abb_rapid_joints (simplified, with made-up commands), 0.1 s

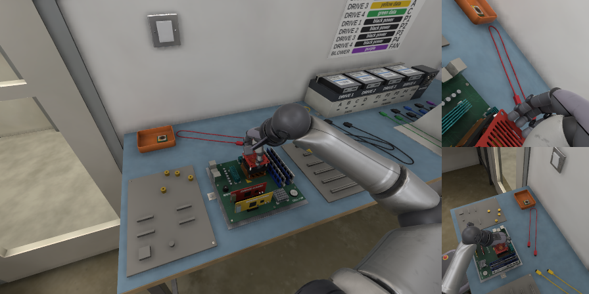R joints 152 96 49 125 73 83 -139, 425 -323 84, 0 0 -100, 98 -20 0, 45, tips 12 10 104, 17 66 105, 3 68 105, -10 62 102. Torso joints 653. Base. Head -30 42. Camera 122 -44 477, 64 -37 -67, -50 -87 0
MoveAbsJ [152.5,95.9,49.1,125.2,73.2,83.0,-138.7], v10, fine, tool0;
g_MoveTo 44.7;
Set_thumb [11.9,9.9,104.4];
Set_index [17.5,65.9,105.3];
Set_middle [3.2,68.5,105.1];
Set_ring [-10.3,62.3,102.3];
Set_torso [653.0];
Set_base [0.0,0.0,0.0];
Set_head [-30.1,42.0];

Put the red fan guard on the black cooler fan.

MoveAbsJ [152.1,96.5,48.7,125.6,72.1,82.2,-138.1], v30, fine, tool0;
g_MoveTo 30.1;
Set_thumb [13.3,25.2,102.5];
Set_index [17.3,58.1,104.3];
Set_middle [3.1,64.0,104.2];
Set_ring [-10.3,62.4,102.3];
Set_base [-0.1,-0.1,0.0];
Set_head [-30.2,42.0];
